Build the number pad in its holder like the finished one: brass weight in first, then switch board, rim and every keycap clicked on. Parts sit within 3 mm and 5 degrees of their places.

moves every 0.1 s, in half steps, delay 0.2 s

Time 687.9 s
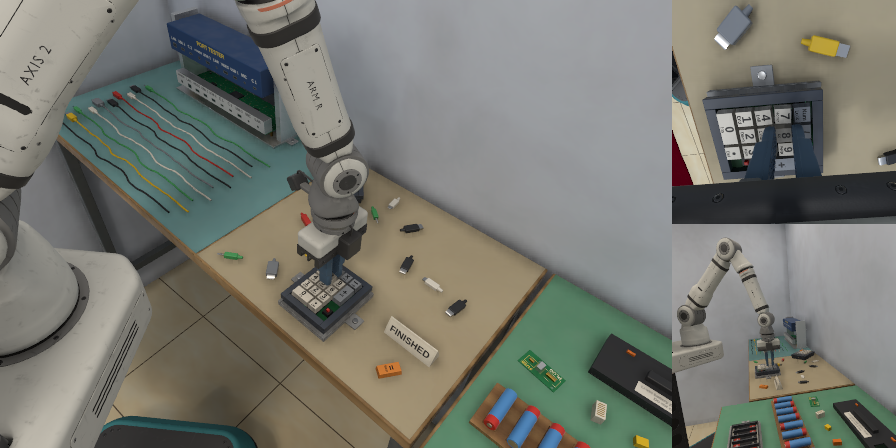C544 R505657377500600500567500574016e469514363

R500500500
hold
hold
R500494500
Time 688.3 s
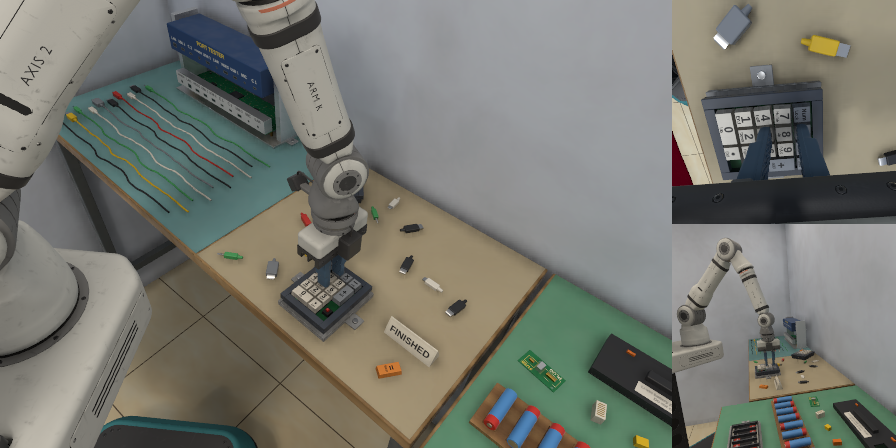C544 R505657377500600500567500574023e469514363

R500490500500500500477
R500492500
hold
hold
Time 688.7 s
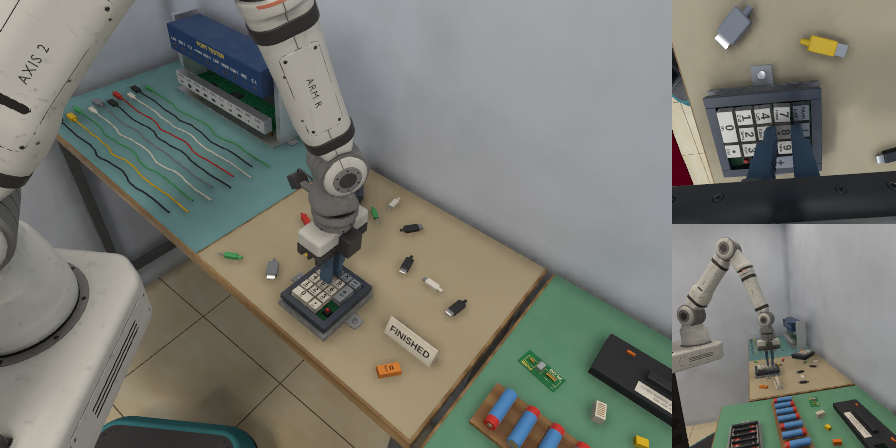C544 R505655377500600500567500574000e468513362

hold
R500506500
R500514500
R500518500
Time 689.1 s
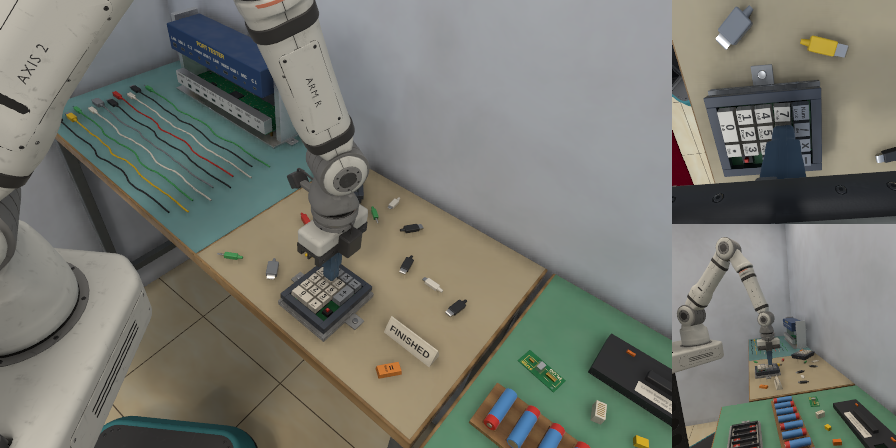C544 R505656377500600500567500574000e469513362

R500518500
R500520500
hold
hold
